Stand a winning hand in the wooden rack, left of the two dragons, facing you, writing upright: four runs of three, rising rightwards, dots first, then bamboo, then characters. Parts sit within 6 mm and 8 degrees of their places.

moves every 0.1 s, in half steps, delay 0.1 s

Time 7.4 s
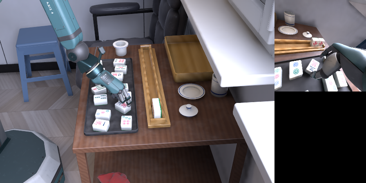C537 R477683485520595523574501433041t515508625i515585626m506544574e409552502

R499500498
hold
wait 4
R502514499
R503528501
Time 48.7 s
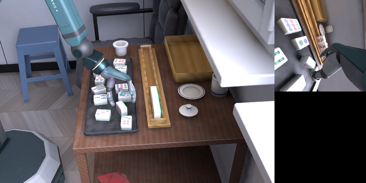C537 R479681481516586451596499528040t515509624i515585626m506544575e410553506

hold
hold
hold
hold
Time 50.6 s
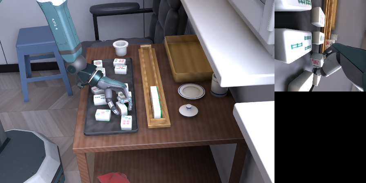C537 R479690480532570436589500545020t515522624i515572625m506544574e412566506

Rt500505500i500496500
Rt500505500i500496500
Ri500496500
Rt500502499i500498499
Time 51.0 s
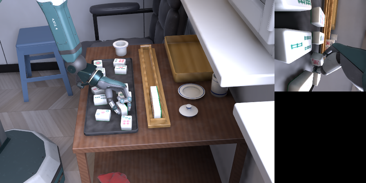C537 R479690480532570436589500545012t515528625i516567625m506544574e412566506

Rt500504498i500495498m500500497
R504498499517512507500
R507496495546534516500t500506499i500495499m500500497
R506492492566554520500m500500497
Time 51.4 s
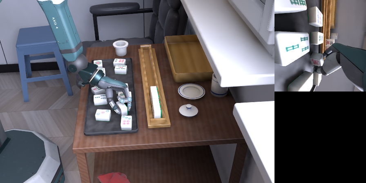C537 R479690480526576441592499540011t515528624i515566625m506544572e412565506

R502492493571564516500m500500497
R500496494568572508500t501505499m500500497
R498498494563576499500
R496498495557578489500
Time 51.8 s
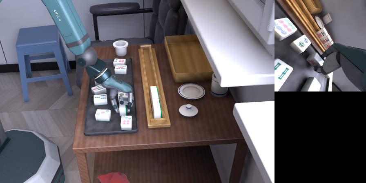C537 R479690480499598480600499493011t515529624i515566625m507544568e411560503

R493500498555578481500m500500498
R490502501552578474500
R488504502551576465500
R487506505548572456500
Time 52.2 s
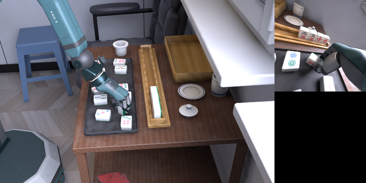C537 R478690482513598517580499440011t515529624i515566625m507544566e410560501

R486508507546566444500
R491498505
R502478499493490511500
R515464495466452543500
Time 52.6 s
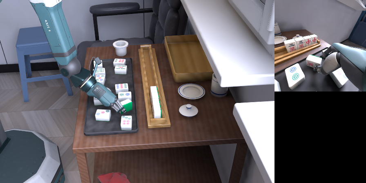C537 R477689483546584529555499416011t515529624i515566625m507544566e410564500

R518466496455434547500
R517476500452428540500
R518482504450424532500
R517486507449422524500
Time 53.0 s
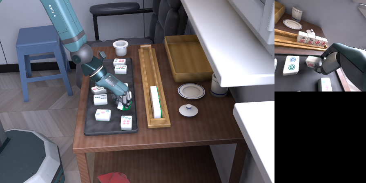C537 R479684482507599511587499450011t515529624i515566625m507544566e409555501

R512490511446422516500
R509496514444424509500
R506502517441426501500
R502506518440432493500
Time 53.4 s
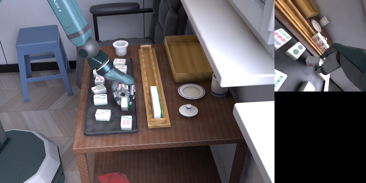C537 R481683483502596472600499504011t515529624i515566625m507544566e410554505

R498510518440440487500
R494512519453456487500
R490514520476478491500
R494510515507504502500
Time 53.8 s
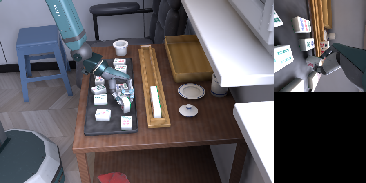C537 R481684485525579444591500541011t515529624i515566625m507544566e412557508

R503502503538530512500
R506496494554548515500
R506496492557558512500
R503498490555562506500
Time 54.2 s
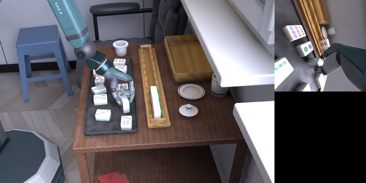C537 R481685486508592463598499519011t514529624i515566625m507544566e412556508

R502498489552566499500
R501498489549566494500
R499500490547566488500
R500484494536552488500
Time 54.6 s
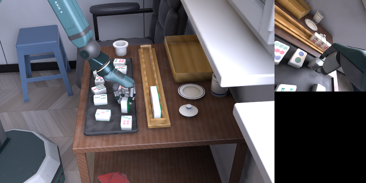C537 R481685486500600498596500472011t515529624i515566625m507544566e411555505

R503456501
R515444520498494501500
R530456545487472505500
R546478567481458507500
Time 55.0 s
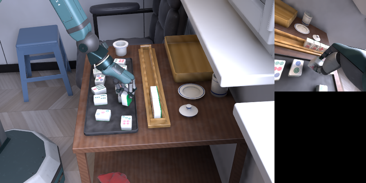C537 R483677489503600507592500461011t515529624i515566625m507544566e410550505

R556492582477450506500
R559498585477450506500
R563498578478454503500
R571500558484466501500
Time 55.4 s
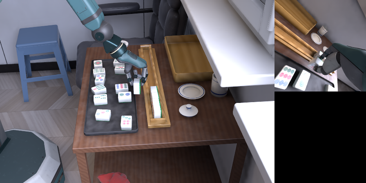C537 R494675504499600491600500494011t515529624i515566625m507544566e412551515

R579500532491480499500
R563500512
R534498505499498498500
hold
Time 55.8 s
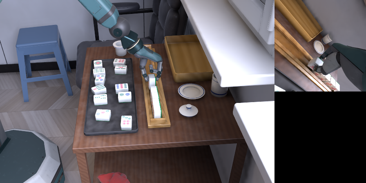C537 R507675509500599485600501507011t515529624i515566625m507544566e415561520

hold
hold
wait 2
Rt499505499i501494499
hold
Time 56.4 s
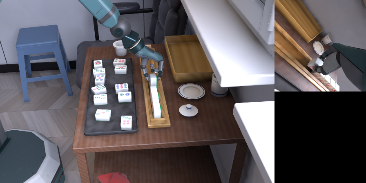C537 R508675510501599485600500507011t515529624i515566625m507544566e415562520

hold
R498512494502504499500
R499526490504506501500
R498530488503506501500
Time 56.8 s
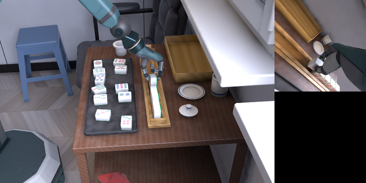C537 R508676509501599486600500506011t514529624i515566625m507544566e415563520

R501522489502504499500
R499516492
R500514494
hold
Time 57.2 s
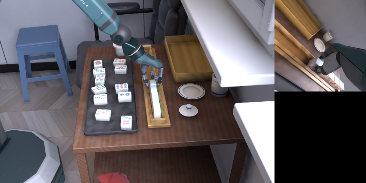C537 R508681507500599487600500503011t514529624i515566625m507544566e415568519

R499504498
hold
R500502500
Rt501504499i501496499
Rt500501500i500499500
R500500500t500499500i500501500
Rt500497500i500503500
Rt500495500i500505500
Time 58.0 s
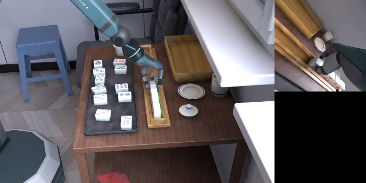C537 R508682507500599487600500503013t514528625i515567625m507544566e415569518

Rt501483500i500517500m500499503
R499494498t501482500i500516500m500500506
R492474501498498501500m500500506
R478454503496496499500t500494500m500500505
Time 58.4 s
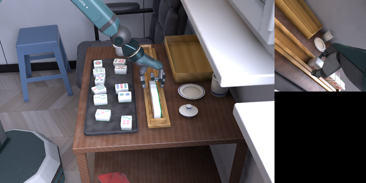C537 R507681507500599487600500503036t515512625i515583625m507543570e415568518

R448458509491488499500
R422476512485480499500
R401492513480474498500
R391502514478472497500
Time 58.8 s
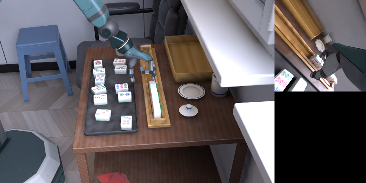C537 R496674508504598479599499513041t515508625i515585625m507543574e413553519

R389510517476472498500
R393516516475472496500
R399526514477474495500
R401536513477474493500
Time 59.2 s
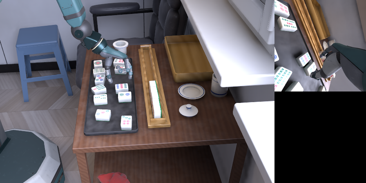C537 R473676511513592464594499533041t515508625i515585625m507543574e411543520

R405540512476476491500
R413540511477478489500
R445526506485486493500
hold
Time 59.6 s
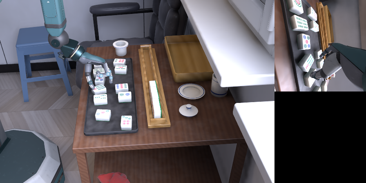C537 R455683513526584453588499548041t515508625i515585625m507543574e412548521

R497502499
hold
R500502500
R500514500
R500526500
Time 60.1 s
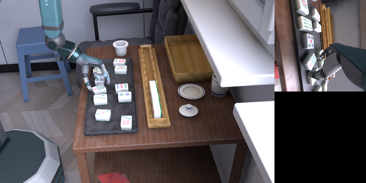C537 R454684513527584452587500549041t515508625i515585625m507543574e413550521

R502532499
R500530500
R500518500
hold
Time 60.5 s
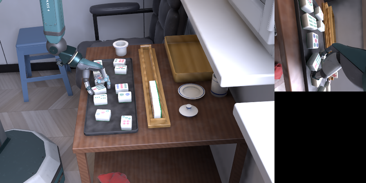C537 R454690513527584452587500549041t515508625i515585625m507543574e414555521

hold
hold
Rt500503500i500495500
hold
Rt500503500i500495500
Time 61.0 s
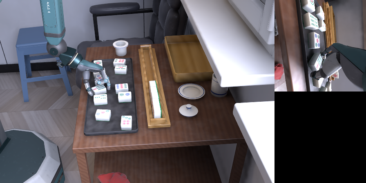C537 R454690513527584452587500549038t515509625i515582625m507543574e414556521

Rt500503500i500495500
Rt500503500i500495500
Rt500503500i500495500
Rt500499500i500499500
Rt500503500i500497500m500500499
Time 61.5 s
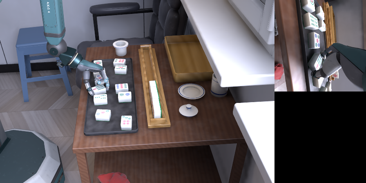C537 R454690513527584452587500549033t515511625i515577625m507543574e414556521

Rt501505499i501496499m500500497
Rt501506499i501494499
R502500499513512506500m500500497
R507498495535536515500t500506500m500500497
R508496493551554518500i500495500m500500497
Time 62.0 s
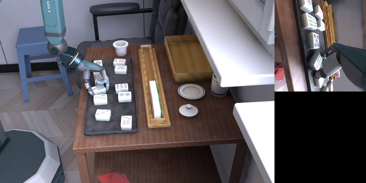C537 R454691513522587456590499544032t515513624i516576625m507543570e414556521

R508496493556564515500m500500497
R507498495553568507500
R505500496553570501500
R501500496551570495500
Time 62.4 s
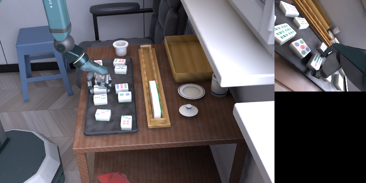C537 R455690513501599489600499499031t514513625i515576625m507543567e413551518

R497502497549570487500
R495504498548568481500
R494504500548566475500
R492506503550564466500
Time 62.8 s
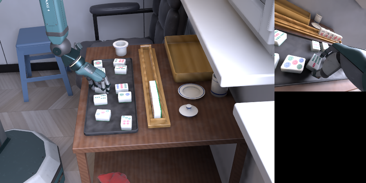C537 R455691514513597522587500451031t515513625i515576626m507543567e413553515

R491508503548558456500
R496498501526530472500
R506480500487486511500
R515470501457448536500
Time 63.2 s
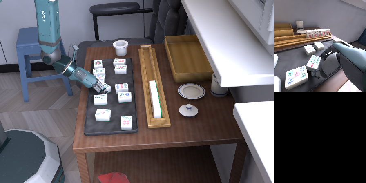C537 R455690515540584537569499427031t515513625i515576626m507543567e414561514

R516472503446430540500
R516480505445424532500
R515486507445422523500
R512490511443420513500
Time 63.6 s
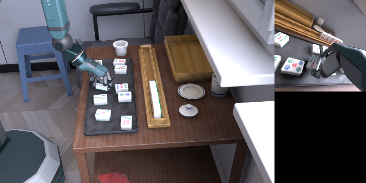C537 R457686514505599511595499469031t515513625i515576626m507543567e412548516

R509492514444420504500
R503498516442422497500
R500502517441424489500
R495508516438428479500
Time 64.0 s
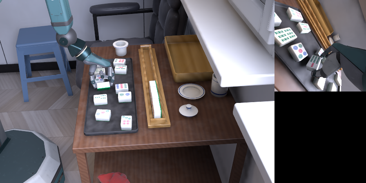C537 R459685516508596472597499525031t515513625i515576626m507543567e412547521

R491512516436434467500
R487516517447450470500
R485514518473474482500
R487512513491490493500
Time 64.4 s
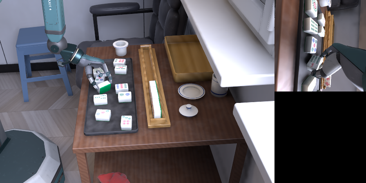C537 R458686518542574447578500562031t515513625i515576626m507543567e414556525

R494506506
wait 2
R500502500
Rt501502500i500497500
R500500500t501500500i500500501
Rt500498500i500502500
Rt500496500i500504500
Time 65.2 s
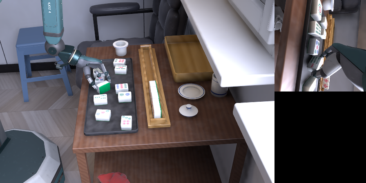C537 R457687519544572447577500564033t514512625i515577626m507543567e415558526

Rt500494500i500508499m500500502
Rt501496500m500500504
R502486499506504504500t501500500i500503500m500500505
R503462497515512512500m500500505
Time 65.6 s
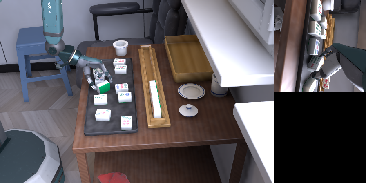C537 R457687519544573447577500564041t514507625i515585625m507543570e415558527

R504454492533530522500
R507470489553552530500
R507486485565570528500
R505492484567580521500
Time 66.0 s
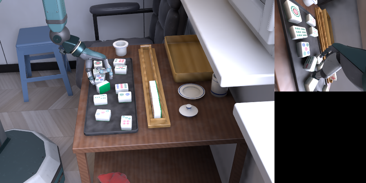C537 R457681518518591462591499541039t515509625i515584626m507543574e412546525

R500494483567586511500
R496498482566590501500
R493502481564590489500
R490502482562588478500
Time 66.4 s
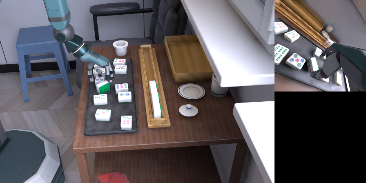C537 R456681517502600505598499479039t515509625i515584626m507543574e410542520

R486504484562586466500
R482508485562580453500
R483508489549558458500
R490502495526528476500
